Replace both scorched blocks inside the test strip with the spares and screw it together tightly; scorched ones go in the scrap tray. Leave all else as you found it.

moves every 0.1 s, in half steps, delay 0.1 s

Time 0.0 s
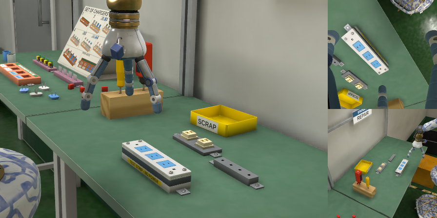C516 R481567495501600500417500556142t500418647i571541647m429541647e424464452

hold
R500494500
R500480500e500482500
R500464500e500464500
R500454500e500454500
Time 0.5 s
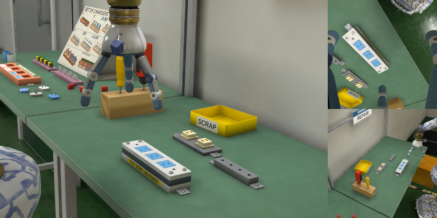C516 R481563495501600501417501556142t500418647i571541647m429541647e424462451

R500454500e498456499
R500460500e500458500
R500474500e503466502
hold
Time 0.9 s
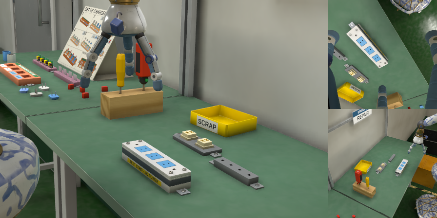C516 R481554495501600501417501556142t500418647i571541647m429541647e424453451

hold
hold
hold
hold
B501501500
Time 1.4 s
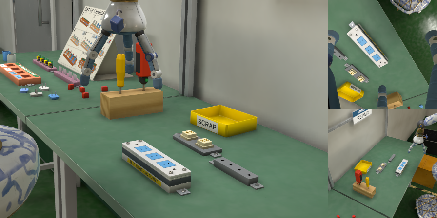C516 R481554495501600500417500556142t500418647i571541647m429541647e424451452

B505504500
B511509500
B518514500
B525518500
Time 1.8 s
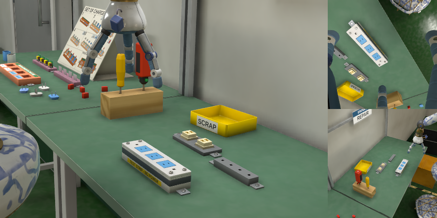C516 R481554497501600501417500556142t500418647i571541647m429541647e424451454

B530522500
B535526499
B539530499
B543532500
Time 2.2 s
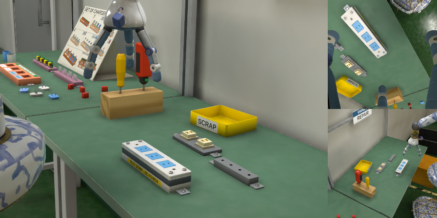C516 R480554512501600501417500556142t500418647i571541647m429541647e424451469

B546534500
B548536499
B548537499
B548536500
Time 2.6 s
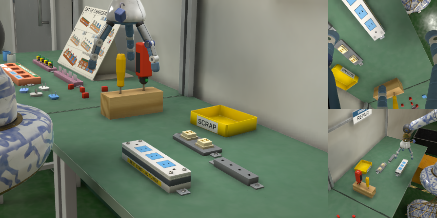C516 R479554536501600501417500556142t500418647i571541647m429541647e422451493

B548536500
B546535499
B542532499
B539529500
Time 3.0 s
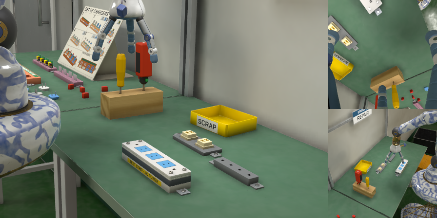C516 R478554561501600500417501556142t500418647i571541647m429541647e421451518

B535526500
B530523500
B525519500
B519514500
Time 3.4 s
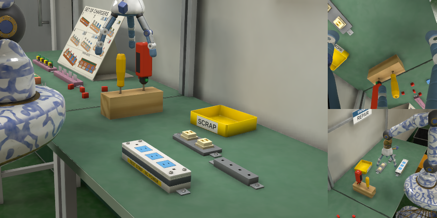C516 R477554580501600500417501556142t500418647i571541647m429541647e420451537

B512509500
hold
hold
hold
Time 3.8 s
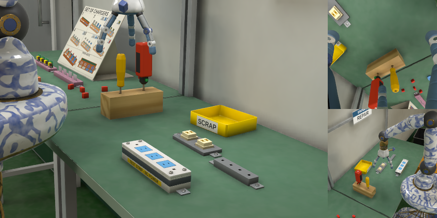C516 R477554587501600500417501556142t500418647i571541647m429541647e420451544

hold
hold
R500472504500502500500t500504500i496498500m504498500
R499448509498508499500t500510500i492495500m508495500
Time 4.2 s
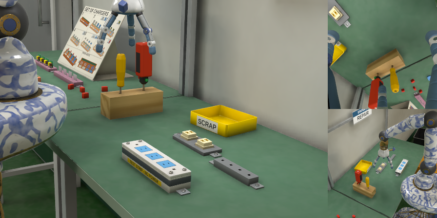C516 R477554587501600500417501556142t500418647i571541647m429541647e420451544

R494452525498518499500t500506501i495497502m505497502
R490472539497528498500t500516503i479488504m521488504
R490488548495534497500t500500499i498499499m502499499
R488496551495536497500t500499499i501501498m499501498
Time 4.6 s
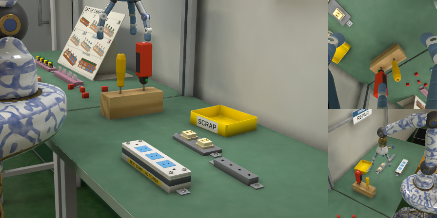C516 R476545592502600499425502566127t500428648i562536649m438536649e418451544

R488500551498538496500t500496498i507504497m493504497
R489500552498538496500t500511501i486492501m514492501
R489500552498536496500t500501499i501500499m499500499
R488500551498536496500
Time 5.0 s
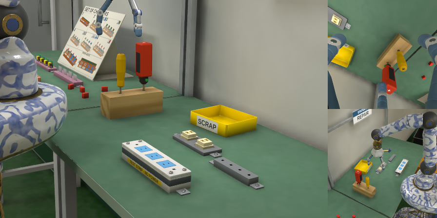C516 R473545602504600495446506584121t500431647i559534648m441534648e421452549

R489500549499536495500i508505498m492505498
R489500549497538493500t500498500
R489500549497538493500
R489500552499536495500
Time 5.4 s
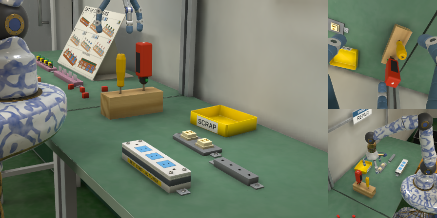C516 R471545613506600492470509595125t500429646i561535647m439535647e425454555

R488500551499536495500
R488500551499536495500
R489500549498536492500
R488500551498536492500
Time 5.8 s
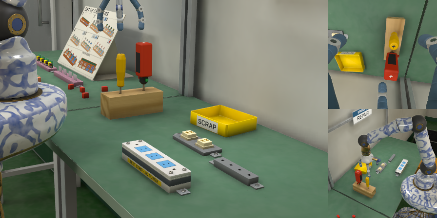C516 R468545624507599488497512599126t500429647i561535647m439535647e428457563

R488500551500536493500
R490500550500536493500
R490500550501536491500
R488500551499536490500
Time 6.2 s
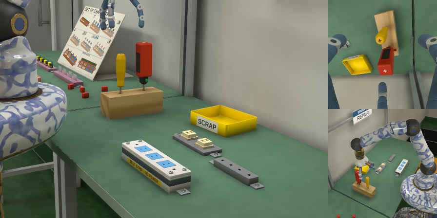C516 R466545635509598485524512596126t500429647i561536647m439535647e429461572

R488500551499536490500
R488500551501536491500
R488500551501536491500
R489502549499536490500
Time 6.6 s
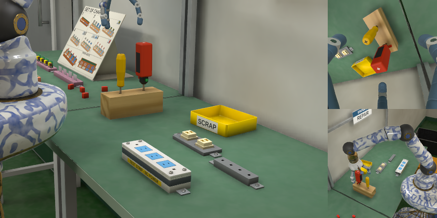C516 R464545645511598482550510586126t500429647i561536647m439535647e429467582

R490518550499536490500
R490538548502534489500
R492568537501526491500
R494592525501516494500
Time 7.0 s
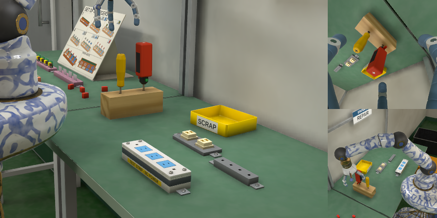C516 R461549656512597478571507570126t500429647i561536647m439536647e428476593

R498606511
R499604502
R499594497502500501500
R500580500
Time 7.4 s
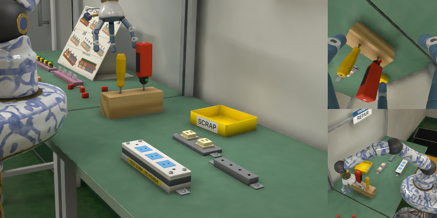C516 R461570659513596477576505564126t500429647i561536647m439536647e429483600

R500562500
R498544499
R498522499
R500506500
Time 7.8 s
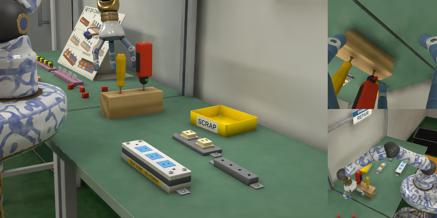C516 R461584659513597478577505564126t500429647i561536647m439536647e430488603

hold
hold
hold
R508516491
R515532483
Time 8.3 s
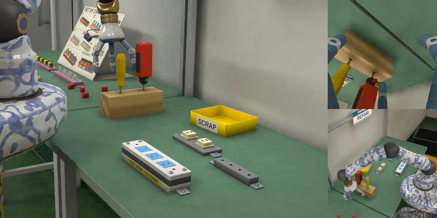C516 R461585659513597478576504564126t500429647i561536647m439536647e430488603

R516532482
R514522485
R511512486
R510504487
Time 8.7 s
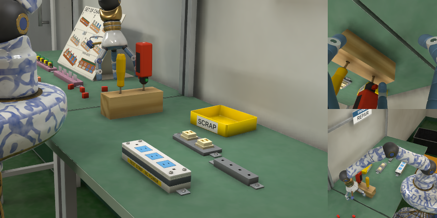C516 R463591656513597478576505564126t500429647i561536647m439536647e432489603

R507500488
R506500487
R508500486
R508500486
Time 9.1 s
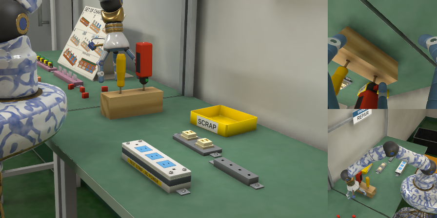C516 R465591653513597478576504564126t500429647i561536647m439536647e433488602

Rm497499500
hold
Rm496499500
hold
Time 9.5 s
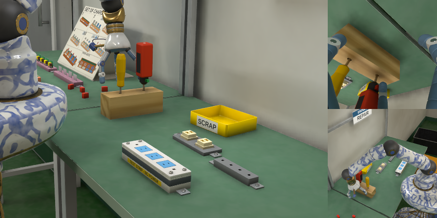C516 R466591652513597478576504565126t500429647i561536647m439536647e433487602

R499498502t500503500i498498500m502499500
R490490517t500509500i493495500m508496500
R481476531t500512500i490494500m510495500
R484452526i489494500m510495500
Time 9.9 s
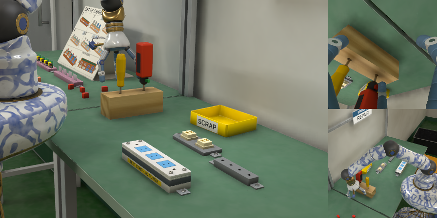C516 R465590654513597478576505564116t500435647i557533647m442533647e433488602

R493430512t500506500i489494500m510494500
R500408504t500504500i489494500m510494500
R502396501t500504500i489494500m510494500
R503392499497498501500t500506500i490494500m510494500
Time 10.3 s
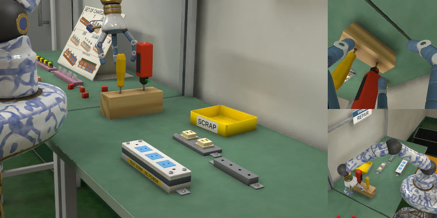C516 R463574657513597478576504564091t500443647i544525647m454526647e430484600

R505394496499492502500t500508500i496497500m509495500
R512408491500482504500t500509500i496498500m504498500
R518428485501472510500t500509500m503498500
R521460485500466512500t500501500i496498500m504498500
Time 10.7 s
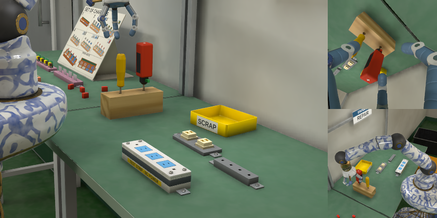C516 R465553655513597480570506571073t500452647i537521647m463521647e429477594

R524486484501464510500t500504499i492495498m509495498
R522498483501464510500t500504500i499500500m501500500
R521500480503464511500t500505499i497498499m503498499
R522500483503464511500t500502500i504502501m496502501
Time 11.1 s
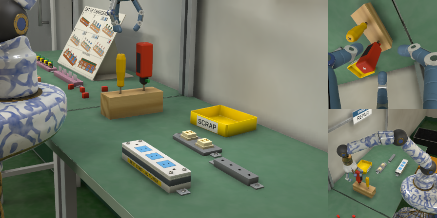C516 R470550652510598483548510587062t500458646i532519646m468519646e433473589

R522500483504462509500t500501500
R522500483504464509500
R522498483502464508500
R522500483503464507500
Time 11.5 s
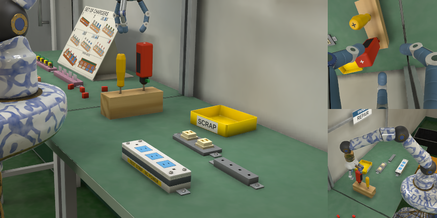C516 R474550648507599488523510597065t500459646i535520647m465520647e436471584

R522500483505462508500
R523498481505464508500
R522500483505464508500
R522500483505462508500
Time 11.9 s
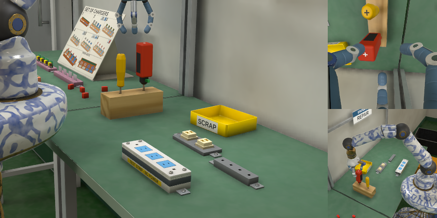C516 R479550645505600492495508600066t500459646i535520647m465520647e439469579

R522500483506462506500
R522498483504464505500
R522498483504464505500
R518500485504468505500
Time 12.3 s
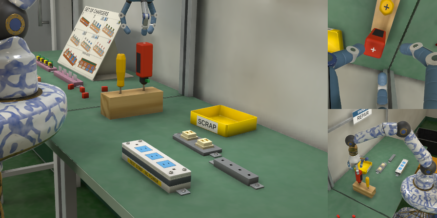C516 R484550641502600496467504594066t500459646i535520647m465520647e443468575

R516502486505472503500
R512510491503480502500
R509518494502488501500
R504516498e510504495
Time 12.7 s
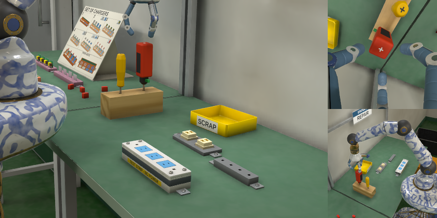C516 R487551639500600499451501587066t500459646i535520647m465520647e445468572

hold
R498500499
hold
R500504500
R502526497502498501500
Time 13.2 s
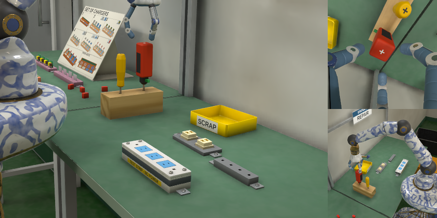C516 R487553639500600500450500587066t500459646i535520647m465520647e447468572

R501554494502496501500
R500572496
R501580498
R500580500
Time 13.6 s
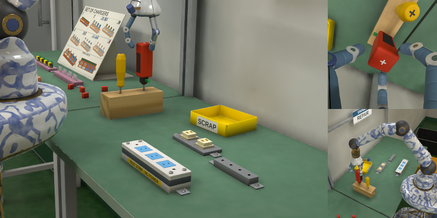C516 R487563638500600500448500586066t500459646i535520647m465520647e449470573

R500576500
R498560499
R498544499
R500522500
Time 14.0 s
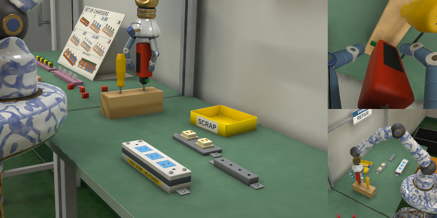C516 R487578638499600500448500586066t500459646i535520647m465520647e453475577

hold
R501500498
hold
hold
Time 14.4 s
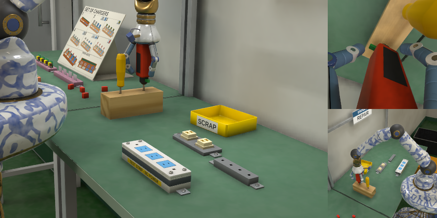C516 R487581638500600500448500586066t500459646i535520647m465520647e453476577

hold
Rt500505500i495497500m505497500
Rt500511500i490495500m510494500
Rt500512500i489494500m511494500
Rt500512500i490494500m510494500
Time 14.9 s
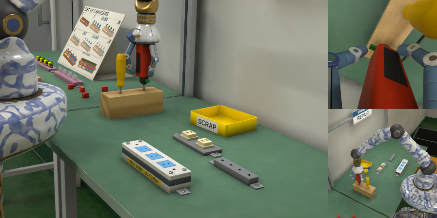C516 R487581638500600500448500586052t500466646i530517647m470517647e453476577

R500500500t500505498i491495496m509495496
Rt500513493i478487488m522488488
Rt500517491i472484484m529485483
Rt500522489i466482479m534482478
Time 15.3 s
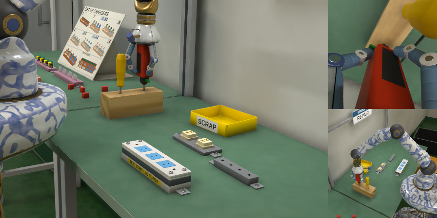C516 R487582638500600500448500586040t500475644i526513646m474513646e453476577

R501488498t500523488i464482477m536482476
R501470498t500523487i463482475m537482475
R500452500
R500442500
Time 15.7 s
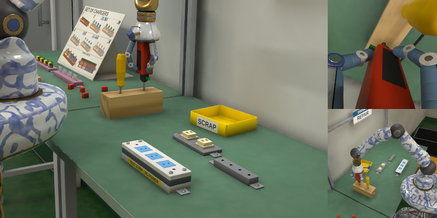C516 R487578638500600500448500586038t500476644i526513645m475512645e453475577

R500434500i463482476
R499426497
R498436473
R497462435
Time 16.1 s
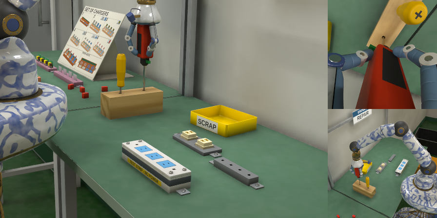C516 R487564637500600501448499586038t500476644i526513645m474512645e449471573

R496486404
R493496393
R494498391
R495500389
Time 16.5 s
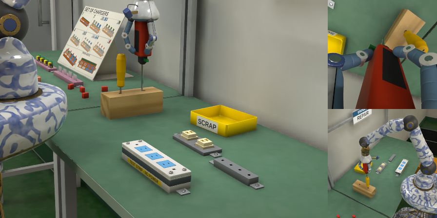C516 R486562618500600501448499586038t500476644i526513645m474512645e443462561

R494500391
R493500388
R492500390
R492500390
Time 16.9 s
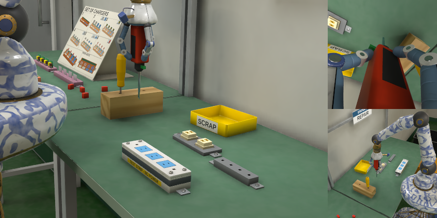C516 R485562594500600501448499586038t500476644i526513645m474512645e435455550

R494500391
R494500391
R496500392
R494500391
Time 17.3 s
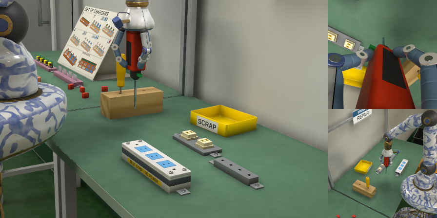C516 R483563571500600501448499586038t500476644i526513645m475512645e426452542

R494500391t500522488i463483475m538483475
R495500394
R495500401
R495498408
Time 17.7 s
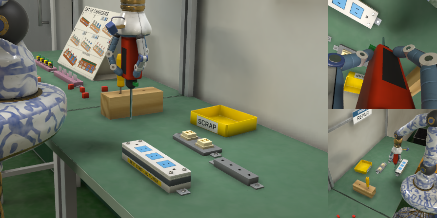C516 R482564548500600501448500586038t500476644i526513645m475512645e419451538

R498504431
R499516455
R499518478
R501508491
